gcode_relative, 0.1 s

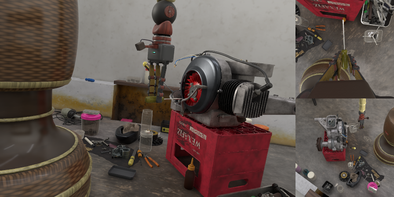R 352 -335 409, 1 -1 -100, -28 -96 0, 20. Camera -237 -807 538, 74 65 -18, 67 -74 10

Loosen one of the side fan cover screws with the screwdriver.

G91 G1 X-0.6 Y-4.9 Z4.3 A-0.1 B0.0 C-1.1 S0.2
